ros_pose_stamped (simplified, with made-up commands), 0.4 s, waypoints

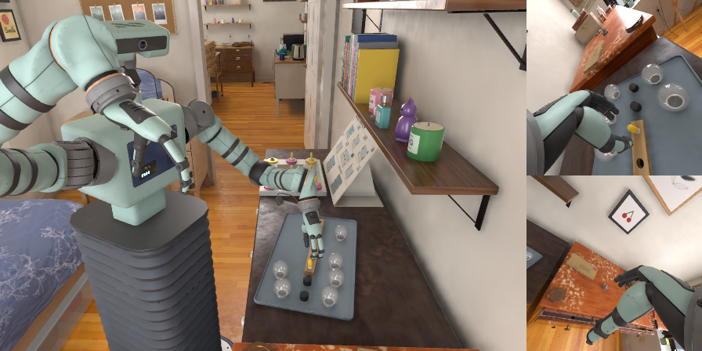R 453 -332 493, 0 0 -100, 100 0 0, 81, tips 13 -10 103, 18 89 104, 3 90 105. L 523 117 78, -1 1 -100, -73 69 1, 43, tips 13 -12 104, 18 -68 106, 3 -67 106. Base. Camera 810 -661 713, -44 79 -43, 88 48 -2
right_pose: {position: {x: 0.4533, y: -0.3322, z: 0.4928}, orientation: {x: -0.707, y: -0.708, z: 0.001, w: 0.002}}
right_gripper: {position: 0.0806}
right_thumb: {thumb_x: 0.0126, thumb_y: -0.0103, thumb_z: 0.1033}
right_index: {index_x: 0.0178, index_y: 0.0890, index_z: 0.1043}
right_middle: {middle_x: 0.0034, middle_y: 0.0896, middle_z: 0.1053}
left_pose: {position: {x: 0.5229, y: 0.1175, z: 0.0777}, orientation: {x: 0.395, y: -0.918, z: -0.006, w: 0.001}}
left_gripper: {position: 0.0431}
left_thumb: {thumb_x: 0.0127, thumb_y: -0.0117, thumb_z: 0.1044}
left_index: {index_x: 0.0181, index_y: -0.0675, index_z: 0.1056}
left_middle: {middle_x: 0.0033, middle_y: -0.0672, middle_z: 0.1057}
base: {forward: 0.0000, left: 0.0000, turn_left: 0.000}

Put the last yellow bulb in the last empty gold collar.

right_pose: {position: {x: 0.4525, y: -0.3312, z: 0.4933}, orientation: {x: -0.707, y: -0.708, z: 0.001, w: 0.002}}
left_pose: {position: {x: 0.5237, y: 0.1142, z: 0.0764}, orientation: {x: 0.394, y: -0.919, z: -0.003, w: -0.001}}
left_gripper: {position: 0.0439}
left_thumb: {thumb_x: 0.0130, thumb_y: -0.0108, thumb_z: 0.1044}
left_index: {index_x: 0.0181, index_y: -0.0676, index_z: 0.1056}
left_middle: {middle_x: 0.0033, middle_y: -0.0673, middle_z: 0.1057}
base: {forward: 0.0001, left: 0.0000, turn_left: 0.000}
